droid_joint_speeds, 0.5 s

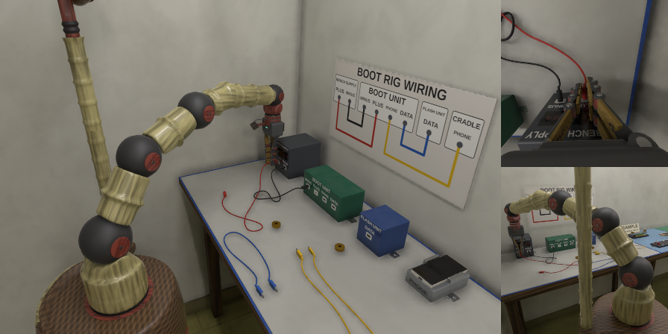R joints -54 37 25 40 0 78 28, 485 621 881, -1 0 -100, -42 91 0, 10. Torso joints 33. Base. Camera 413 -717 1529, -1 89 -45, 100 0 -2

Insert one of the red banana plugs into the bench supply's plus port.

[0.01, 0.06, -0.03, -0.05, -0.01, 0.01, -0.01, 1.00, 0.000, 0.000, 0.000, 0.000]
